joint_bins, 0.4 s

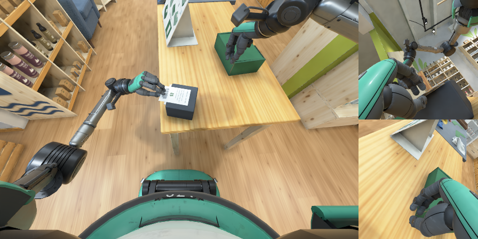R joints 90 61 -72 115 61 -71 45, 564 -190 167, 1 0 -100, 99 17 1, 6, tips 15 36 124, 24 58 126, 6 58 125, -10 40 66, -22 39 60. L joints 38 23 -23 67 137 -92 -97, 477 70 78, -18 -92 -34, 8 33 -94, 7, tips 15 -36 123, 24 -59 125, 6 -58 124, -10 -40 65, -21 -39 59. Torso joints 158. Base. Head 0 50. Camera 174 0 456, 44 0 -90, 0 -100 0

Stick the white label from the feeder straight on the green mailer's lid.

128 128 128 128 128 128 128 17 128 128 128 128 128 128 128 128 128 128 128 128 128 128 128 128 128 128 128 128 128 128 0 129 113 123 126 136 125 127 136 124 128 128 125 129 128 125 128 128 128 128 128 128
